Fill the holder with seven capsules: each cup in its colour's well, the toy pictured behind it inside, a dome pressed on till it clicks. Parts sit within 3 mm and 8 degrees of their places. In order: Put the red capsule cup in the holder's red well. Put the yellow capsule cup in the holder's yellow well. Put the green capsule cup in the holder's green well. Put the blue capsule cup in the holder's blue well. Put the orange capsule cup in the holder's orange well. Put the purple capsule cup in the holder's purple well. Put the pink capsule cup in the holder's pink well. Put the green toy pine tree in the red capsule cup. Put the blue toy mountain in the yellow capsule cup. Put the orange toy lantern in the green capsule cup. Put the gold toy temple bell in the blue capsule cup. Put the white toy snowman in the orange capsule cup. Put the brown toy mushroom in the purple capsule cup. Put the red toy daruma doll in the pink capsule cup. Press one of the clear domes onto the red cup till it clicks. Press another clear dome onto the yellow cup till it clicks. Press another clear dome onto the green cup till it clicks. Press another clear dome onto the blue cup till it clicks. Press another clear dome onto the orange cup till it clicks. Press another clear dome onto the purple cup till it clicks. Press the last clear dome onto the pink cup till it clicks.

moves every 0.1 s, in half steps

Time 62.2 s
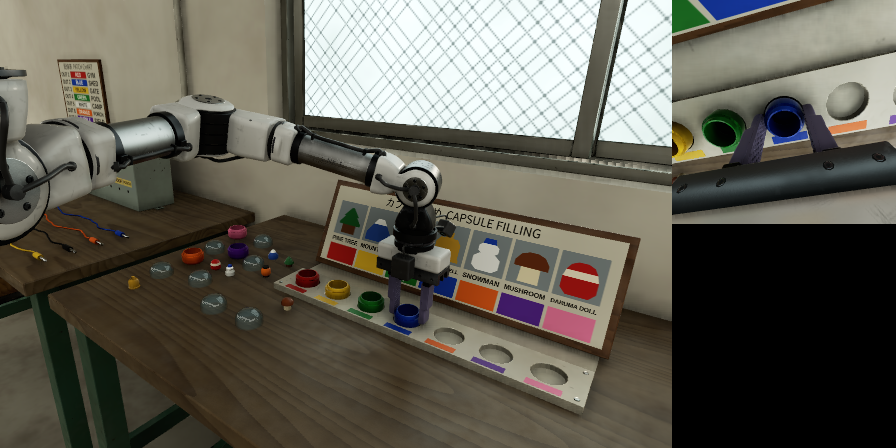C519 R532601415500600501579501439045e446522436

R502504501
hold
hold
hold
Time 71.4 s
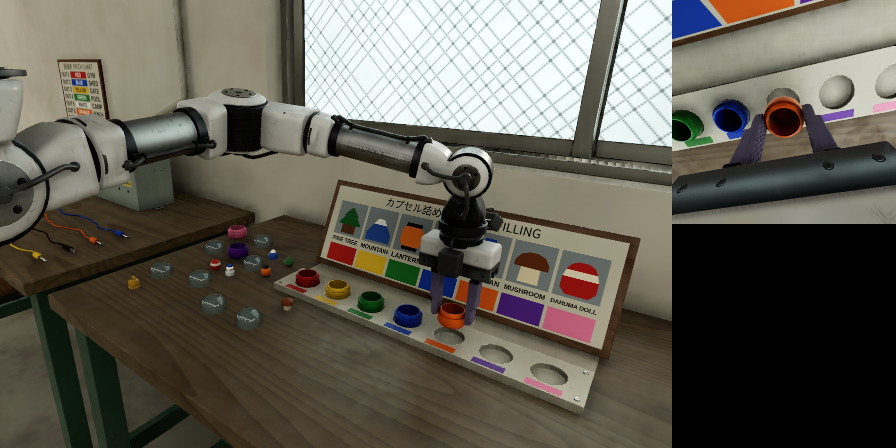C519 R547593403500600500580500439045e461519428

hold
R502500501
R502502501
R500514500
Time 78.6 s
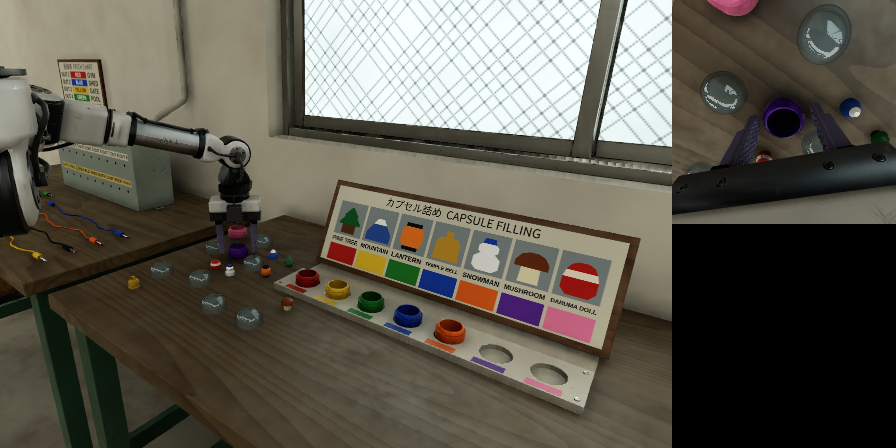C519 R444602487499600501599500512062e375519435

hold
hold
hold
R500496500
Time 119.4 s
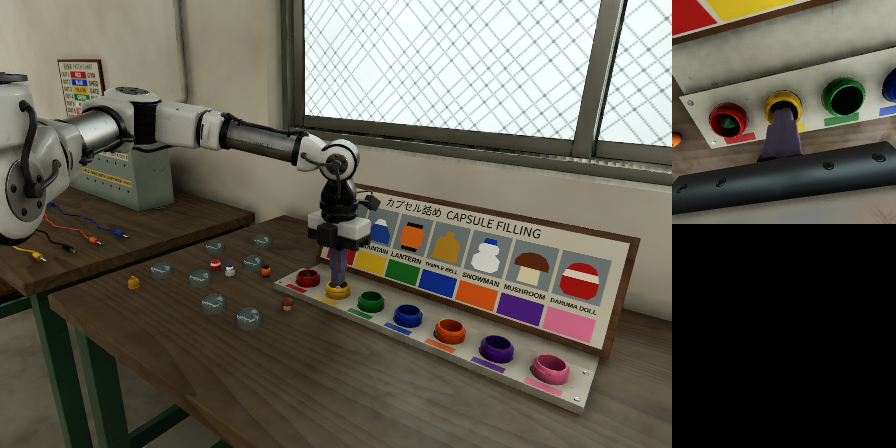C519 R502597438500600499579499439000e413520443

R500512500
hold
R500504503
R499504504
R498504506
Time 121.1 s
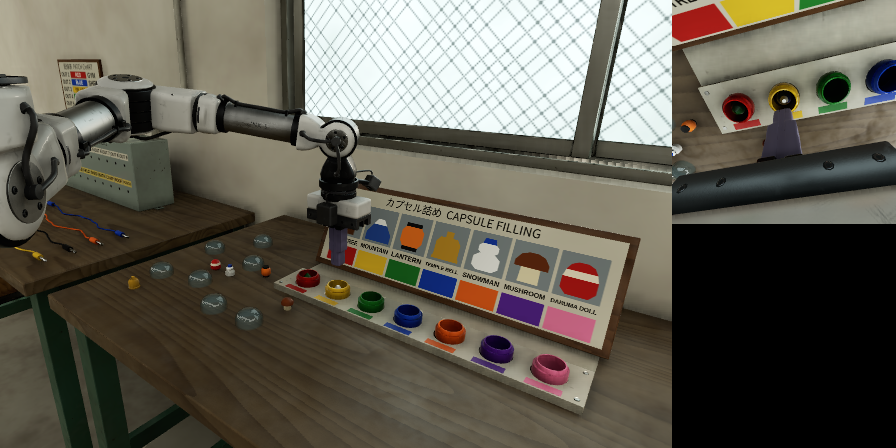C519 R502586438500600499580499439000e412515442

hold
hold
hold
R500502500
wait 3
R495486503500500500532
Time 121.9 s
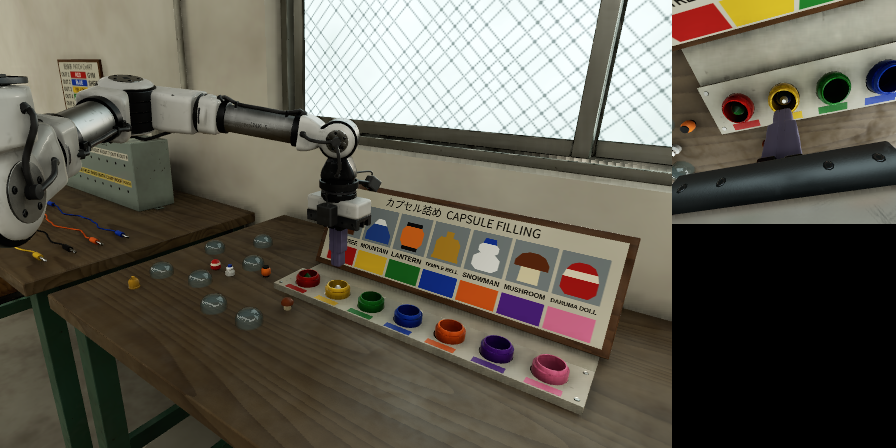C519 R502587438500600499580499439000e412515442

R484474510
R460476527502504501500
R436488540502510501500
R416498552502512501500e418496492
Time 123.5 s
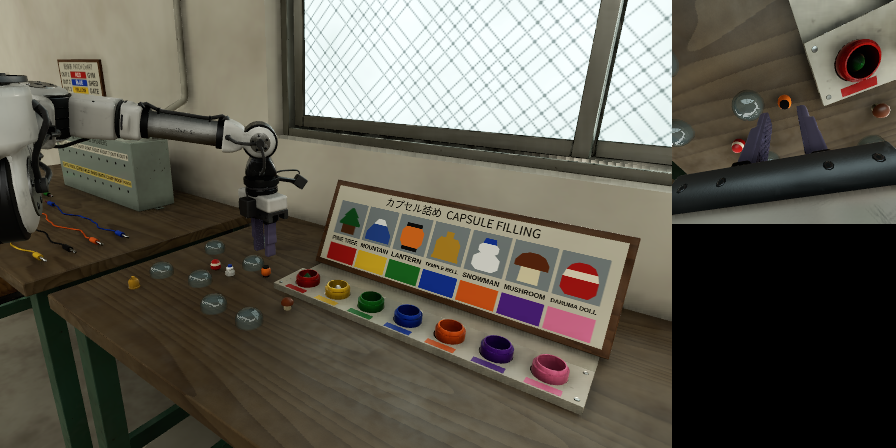C519 R464591462500600500566500425032e378518436

R500544500
R500548500
R502532501
R500516500
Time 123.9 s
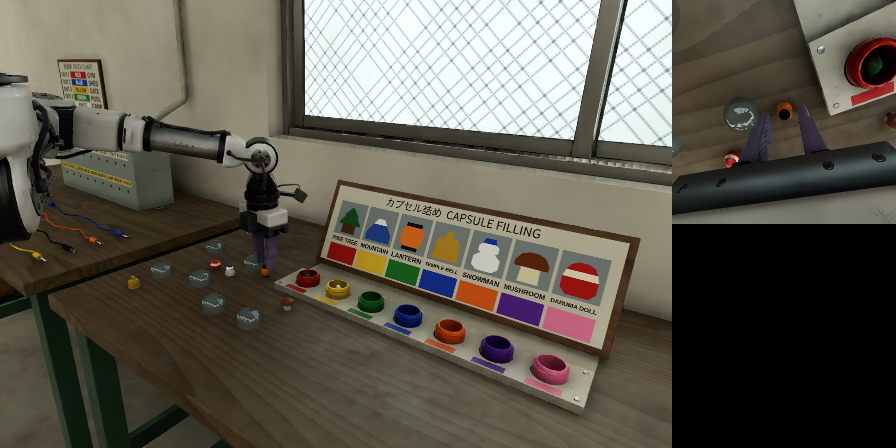C519 R464600462500600500566500425032e379523437

hold
R500500500
hold
R500500500500500500478
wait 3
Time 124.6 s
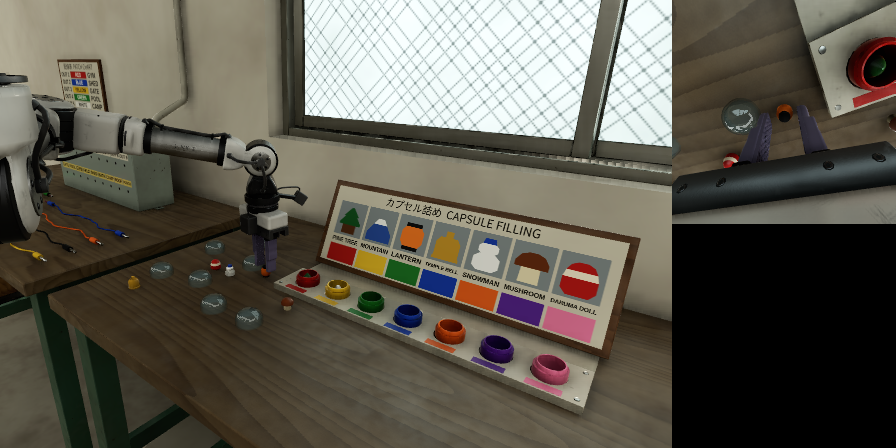C519 R464600462500600500566500425026e379523437

hold
hold
R500498500
R500482500
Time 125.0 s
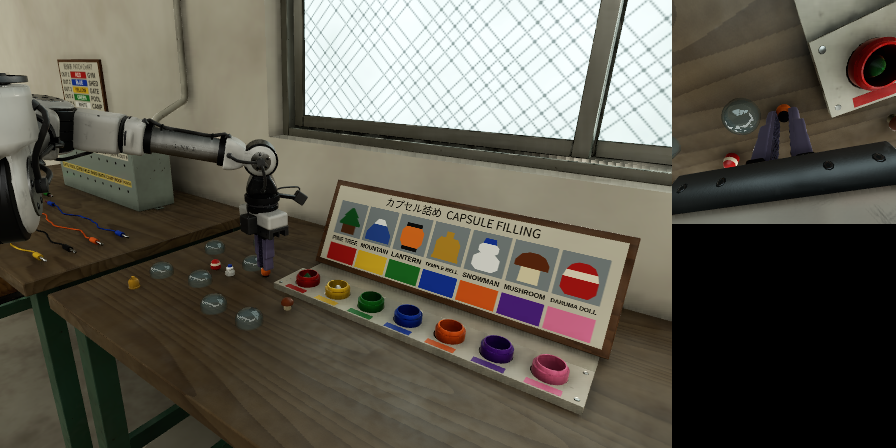C519 R464600462500600500566500425013e379523437

R503464497e501476498
R517448488500498500500e510464500
R536444475500494500500
R561456460500492500500
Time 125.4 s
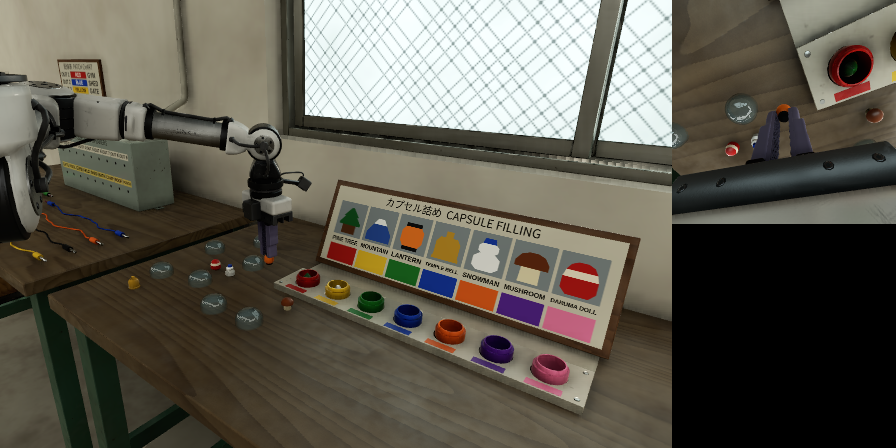C519 R467591460500600501568500426013e381517437

R580474447499492502500
R592488438500494500500e577492519
R593496437500492500500e584494517
R593500437498492499500e589498514
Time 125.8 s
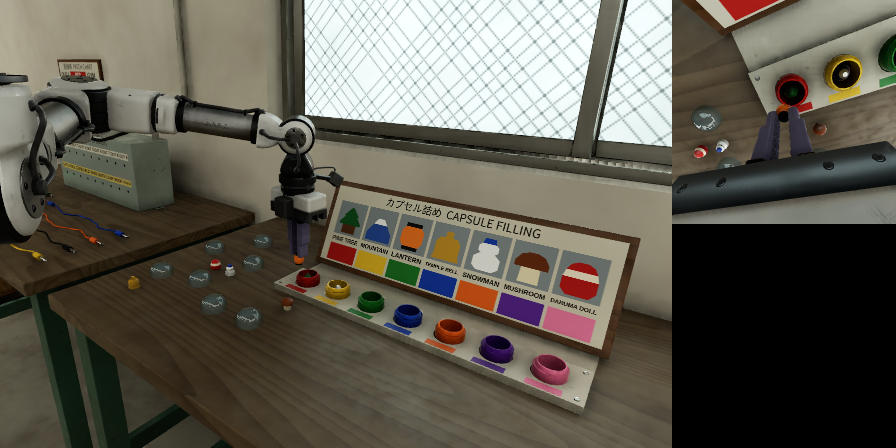C519 R485587448499600501572501430013e396515441

R595502438498492499500e590500510
R593502437498492499500
R592500438500494500500
R585502443500494500500
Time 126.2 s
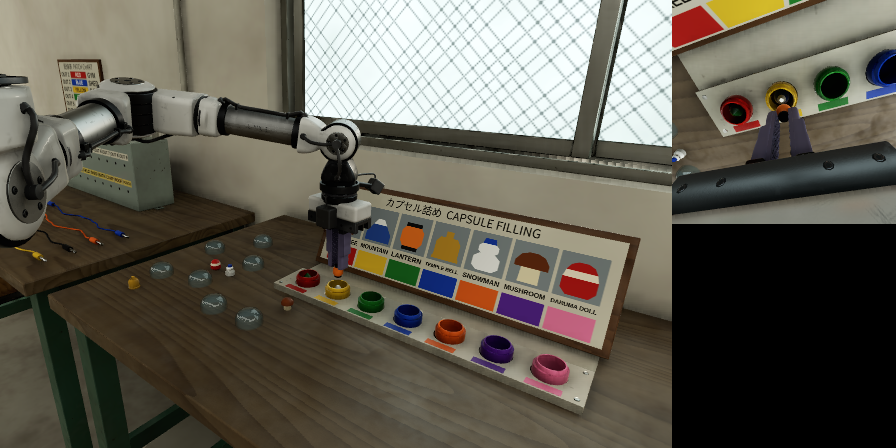C519 R504587435499600500575501434013e415516442

R575506450498492499500e575506494
R554514462498492499500e558504493
R536516475501494498500
R519512487501496498500
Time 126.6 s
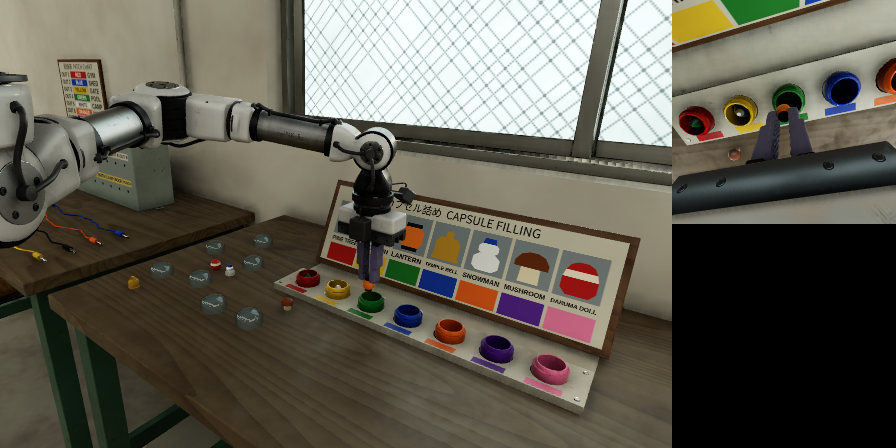C519 R516590427499600500578501438013e428517441

R508504496
hold
hold
R500512500
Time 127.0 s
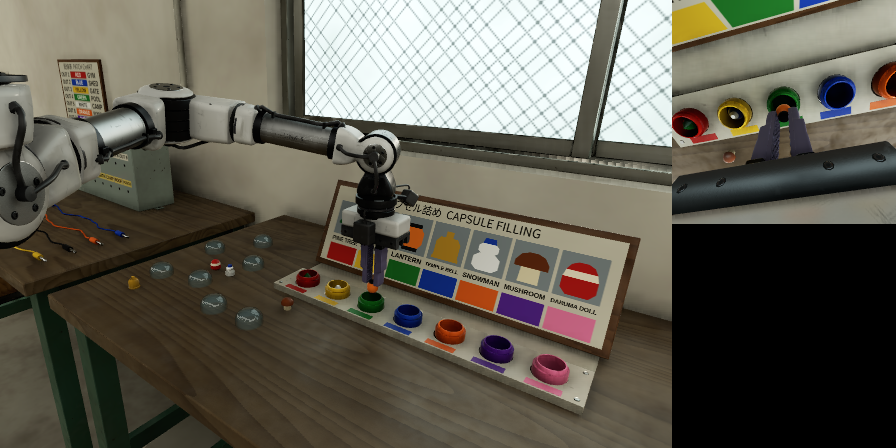C519 R517590427500600500579500439013e429518441

R498524499
R498530499
R497526500
R499520502
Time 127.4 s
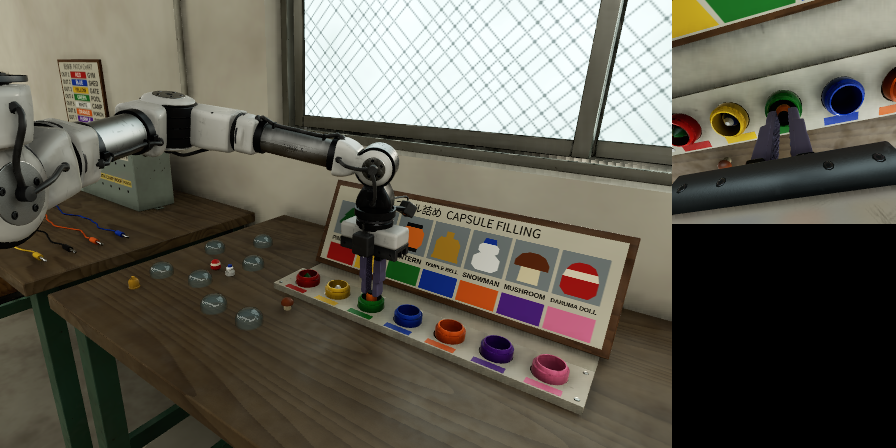C519 R517596426500600500579500439013e429521441

R500514500
hold
hold
hold
R500500500500500500524
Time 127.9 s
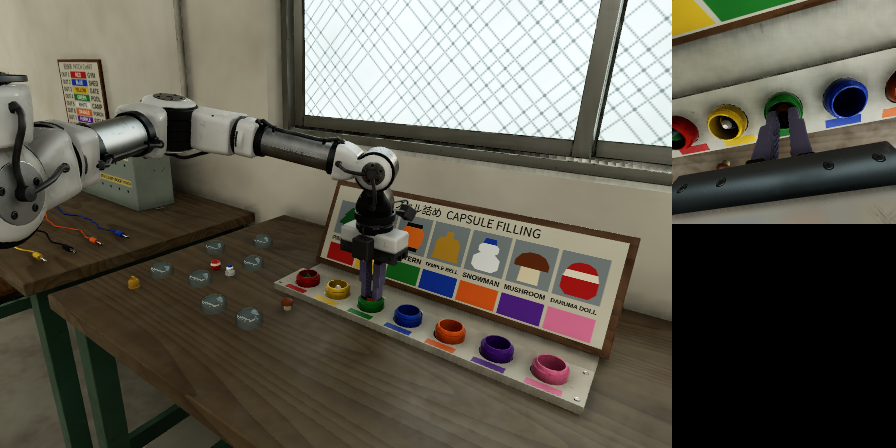C519 R517597426500600500579500439013e429522441

hold
hold
hold
hold
hold
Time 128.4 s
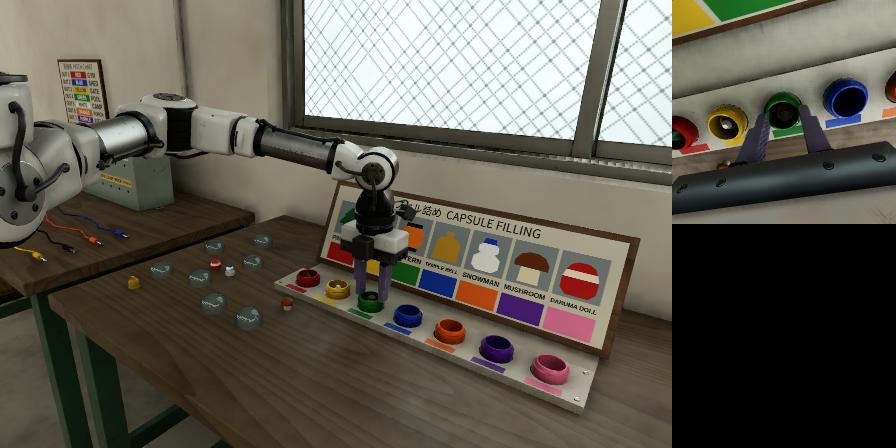C519 R517597426500600500579500439037e429522441

R500494500
R500484500
R500474500e498482499
R500468500e498480499
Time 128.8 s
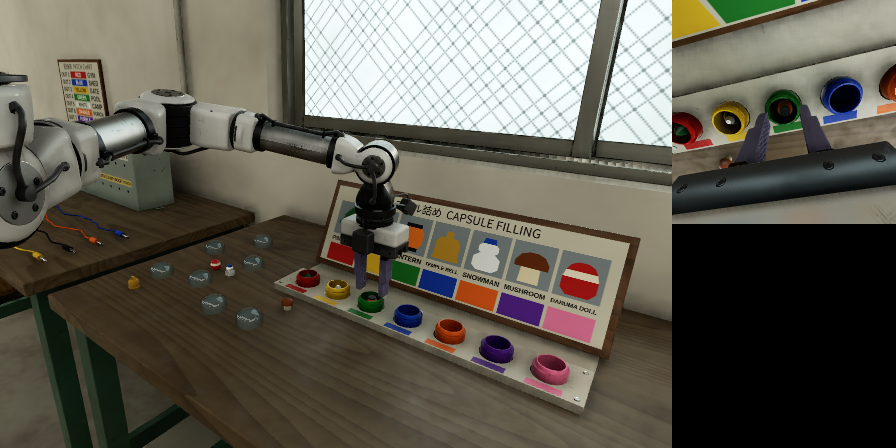C519 R517594426500600500579500439037e429520441

R500474500e498486499
R500488500e501490498
R500498500e500500500
hold
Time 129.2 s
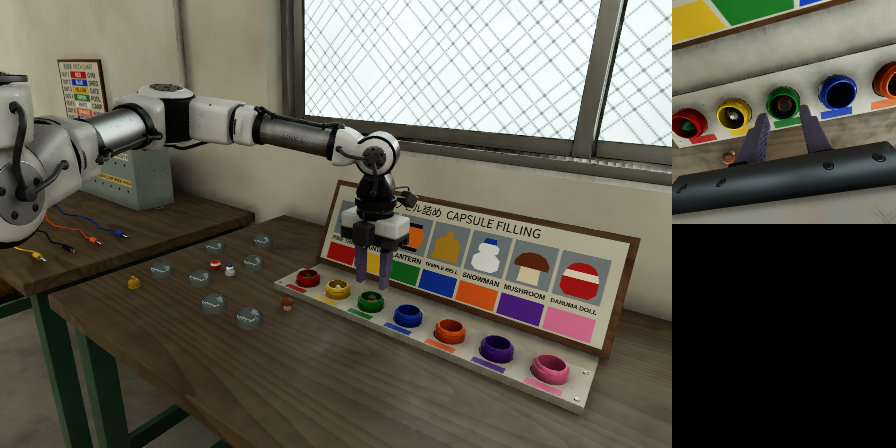C519 R517591426500600500579500439037e429518441

hold
R500500500500500500463
hold
hold
hold
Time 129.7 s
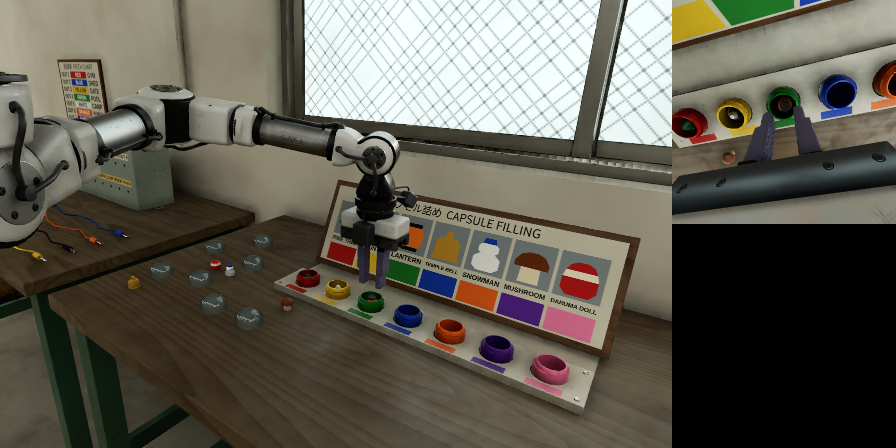C519 R517591426500600500579500439017e429518441

hold
hold
hold
hold
R502510501
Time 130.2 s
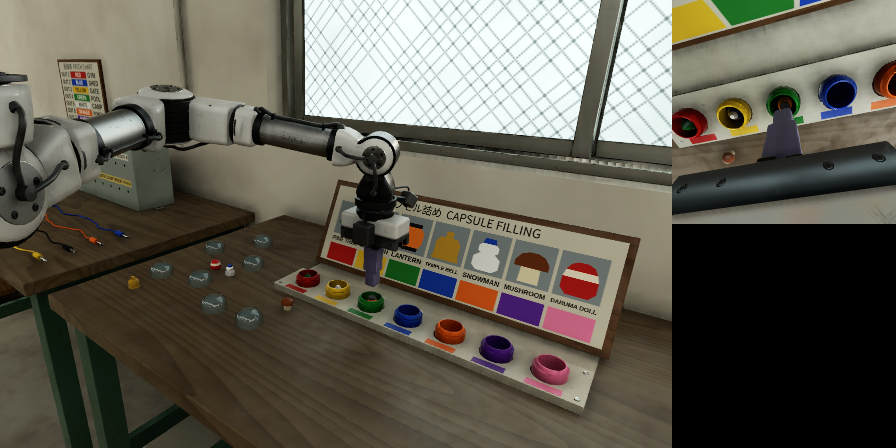C519 R517591426500600500579500439000e429518441

R502528501
R502536501
R500528500
R500516500
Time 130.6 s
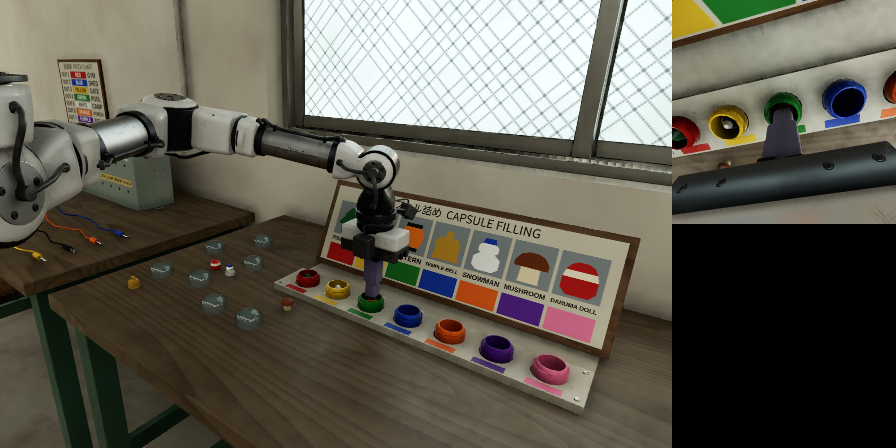C519 R517597426500600500579500439000e429522441

R500508500e500500500
R499504502e497494500
hold
R497504503
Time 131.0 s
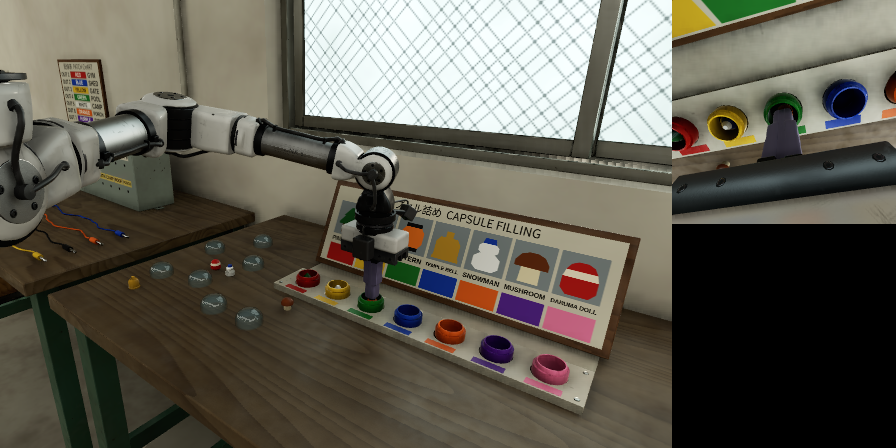C519 R517597426500600500579500439000e429521441

hold
R496504505
hold
R497500500
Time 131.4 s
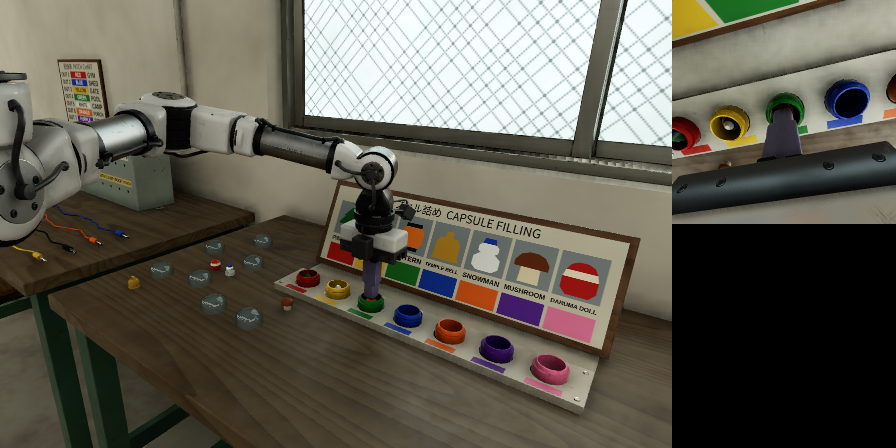C519 R517597427500600500579500439000e429521441

R498492499
R501480498
R501466498
R501458498
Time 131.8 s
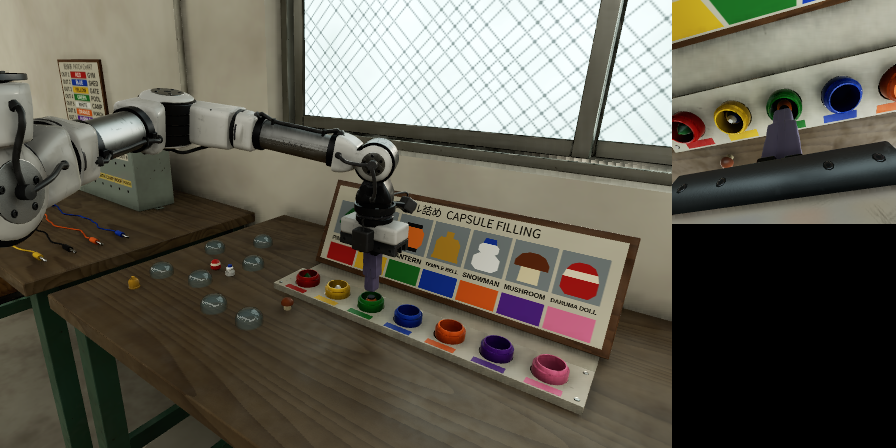C519 R517592427500600500579500439000e429520441

R500454500
R500464500e500478497
R500480500
hold
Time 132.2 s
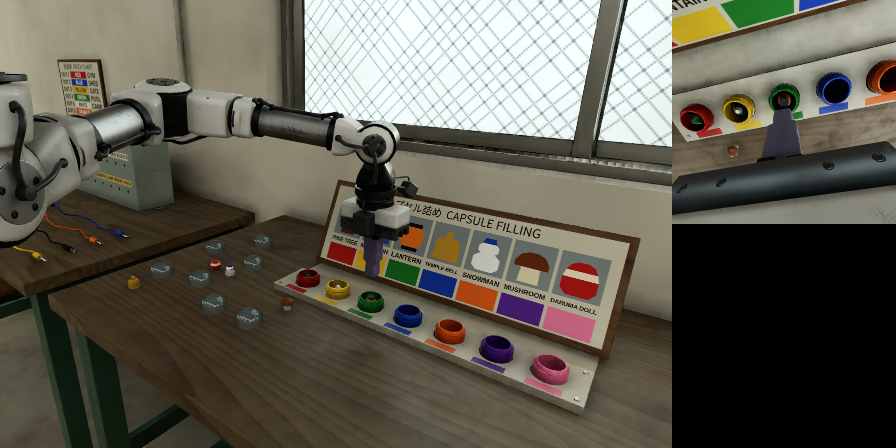C519 R517586427500600500579500439000e428516441

hold
hold
R492488501500500500532
R479476503
R451478509
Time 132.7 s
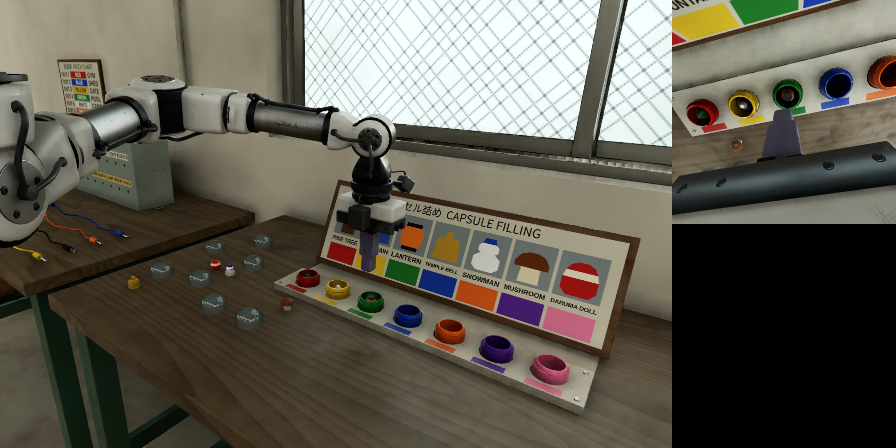C519 R514583427500600500579500439000e426515441

R425488513e425486506
R401496520e401486504
R390500521e388488498
R384502521499500502500e384496493
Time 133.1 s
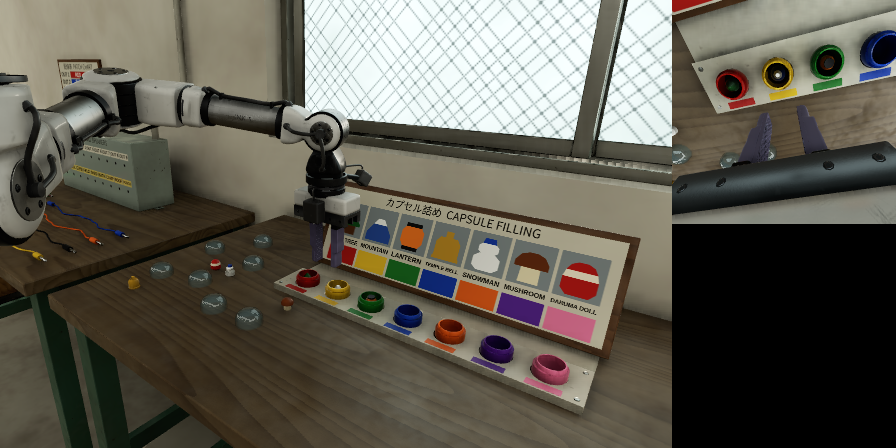C519 R493582431501600500579500439032e407512441

R383502520e383496485
R383500523e381492475
R383500523
R384500521
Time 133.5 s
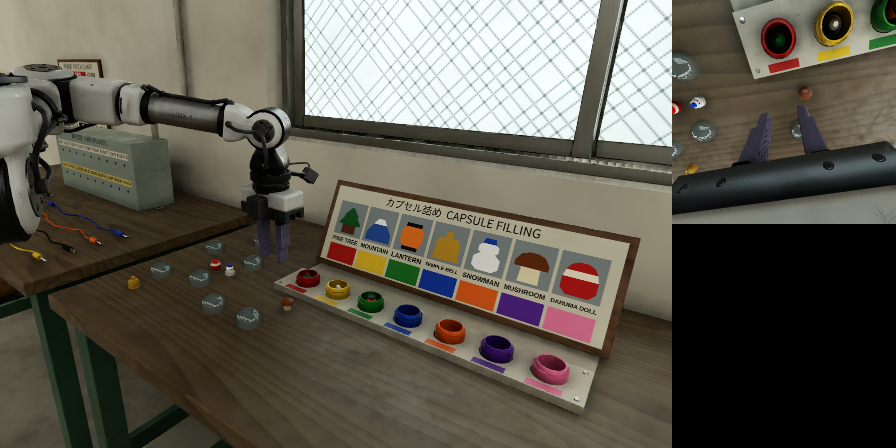C519 R469582435501600500579500439032e383511437

R383502520
R383502520e395494442
R384500521
R384500521
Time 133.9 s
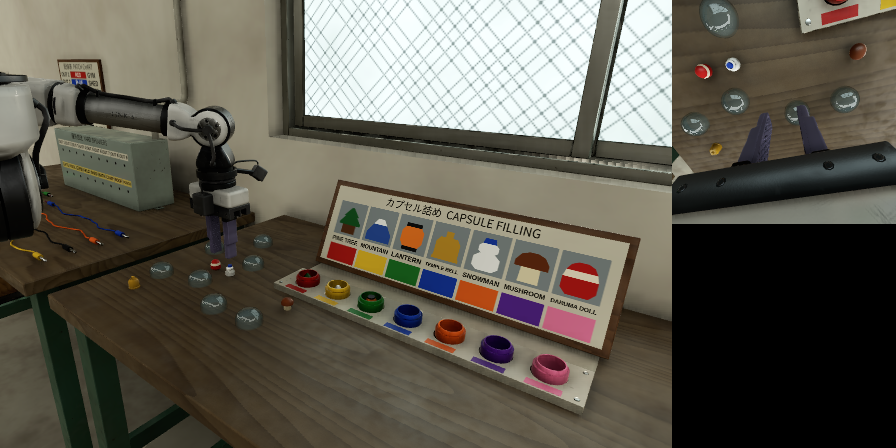C519 R445582439501600500579499439032e360511425

R383500523
R383500523500500503500e418498420
R384500521e429494419
R384502521e434502417
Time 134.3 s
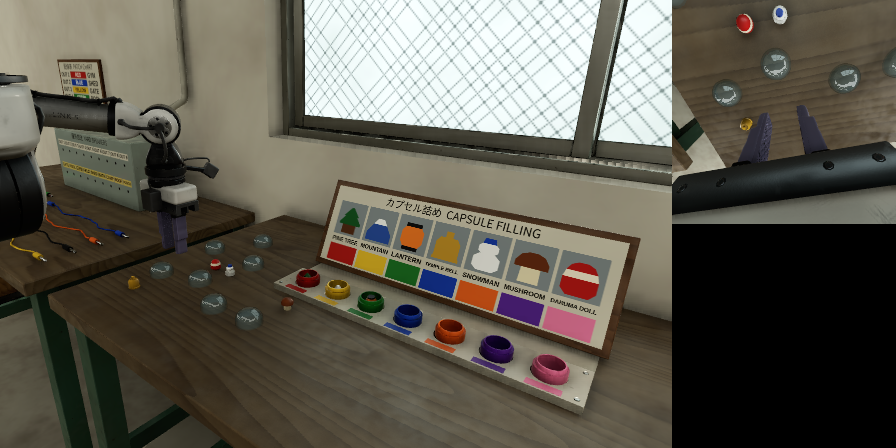C519 R421582444500600500579500439032e342512408

R385506520e441510418
R397516519e455510429
R415528516
R444538511
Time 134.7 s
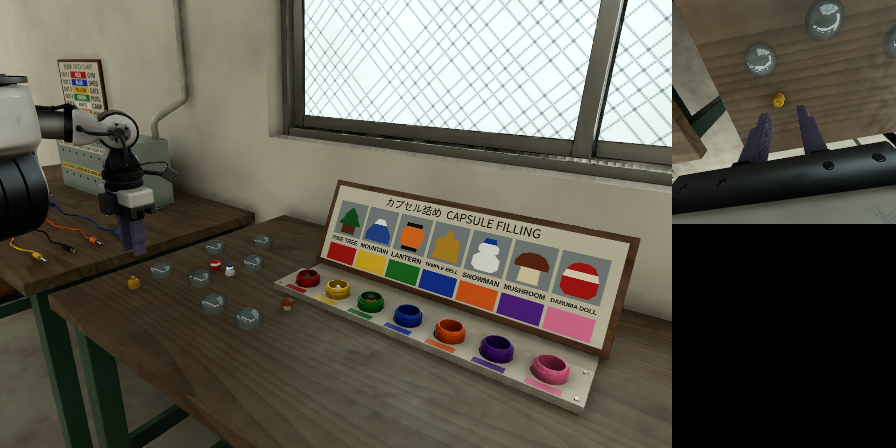C519 R402587447500600500579500439032e332514393

R472540506
R492526504
R499510502
hold
hold
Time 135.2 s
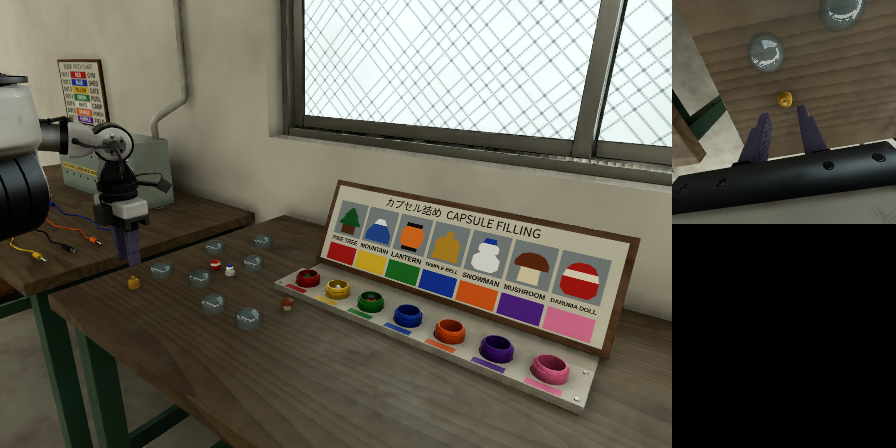C519 R400591448500600500579500439032e331518392

R503524500
R506544499
R503548500e504520511
R500532500
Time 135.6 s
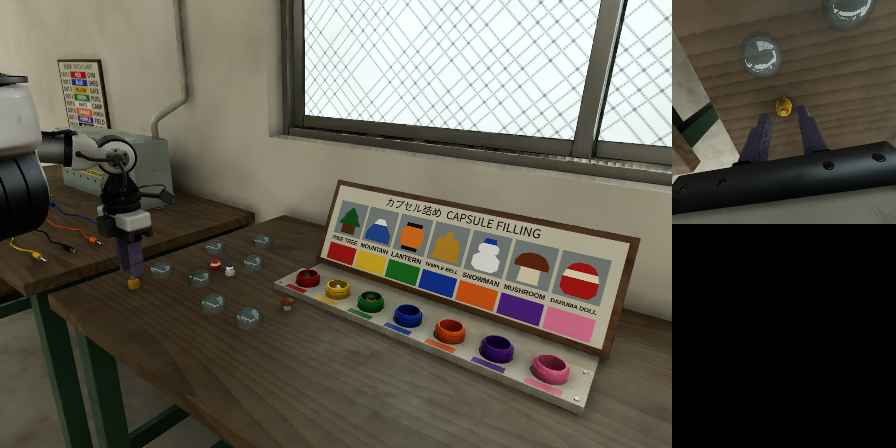C519 R400598448500600500579500439032e331521393

R500516500
hold
hold
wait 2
R500500500500498500474
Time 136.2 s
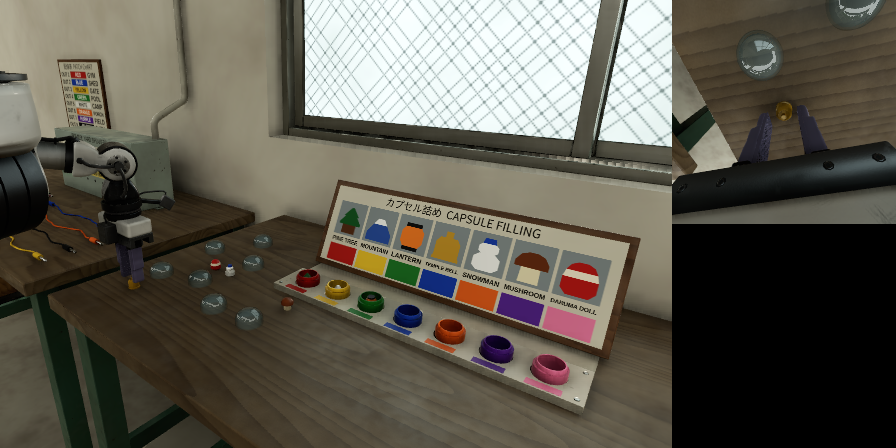C519 R400600448500600500579500439032e331522393

hold
R500500500500500500500
hold
hold
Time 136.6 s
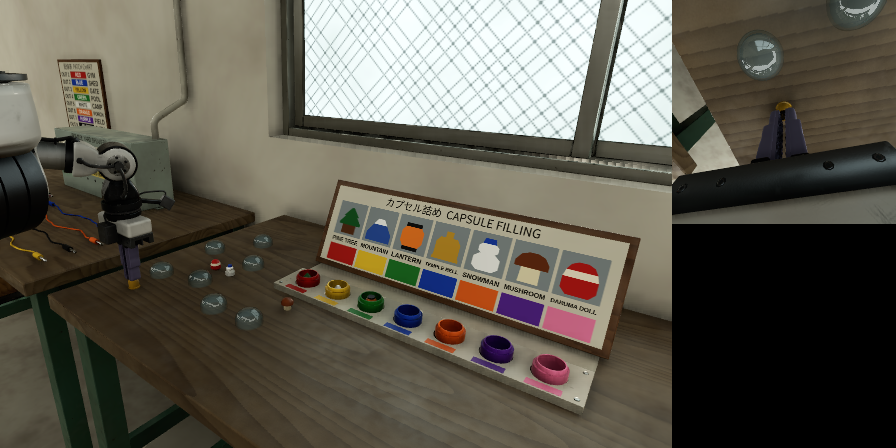C519 R400600448500600500579500439005e331522393

hold
R500498500
R500482500
R504464498
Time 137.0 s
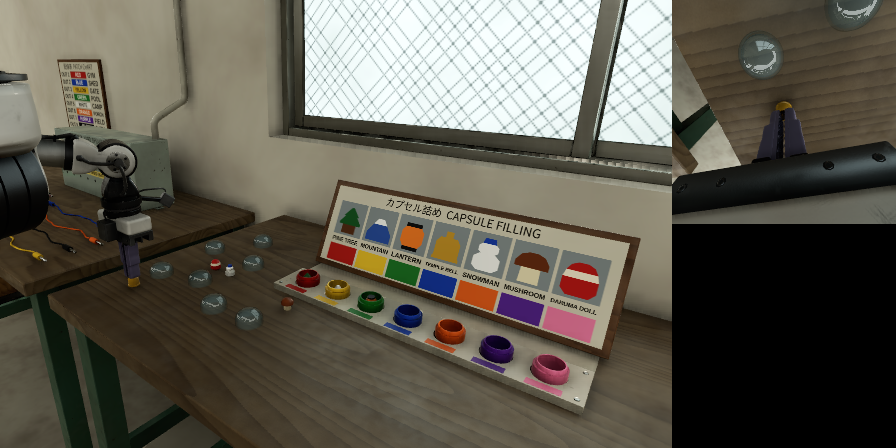C519 R400597448500600500579500439005e331521393

R521448494
R543444489
R574458483e530474545
R597478476e540484564
